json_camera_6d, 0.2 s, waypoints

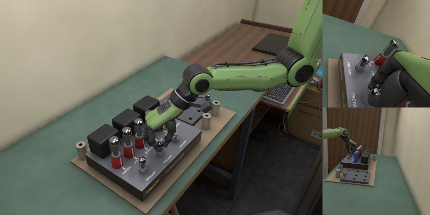R -3 108 790, -1 83 56, -97 13 -20, 10, tips 14 32 124, 25 56 126, 5 58 125, -10 43 56. Base. Camera 653, -1 -81 -58
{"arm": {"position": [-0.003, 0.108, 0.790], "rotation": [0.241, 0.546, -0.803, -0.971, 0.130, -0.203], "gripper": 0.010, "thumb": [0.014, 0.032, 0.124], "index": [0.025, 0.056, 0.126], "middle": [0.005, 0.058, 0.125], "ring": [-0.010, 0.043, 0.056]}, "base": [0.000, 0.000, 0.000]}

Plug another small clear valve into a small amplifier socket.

{"arm": {"position": [-0.003, 0.106, 0.790], "rotation": [0.241, 0.545, -0.803, -0.971, 0.133, -0.201], "gripper": 0.000, "thumb": [0.017, 0.047, 0.119], "index": [0.023, 0.048, 0.123], "middle": [0.005, 0.051, 0.122], "ring": [-0.010, 0.043, 0.056]}, "base": [0.000, 0.000, 0.000]}
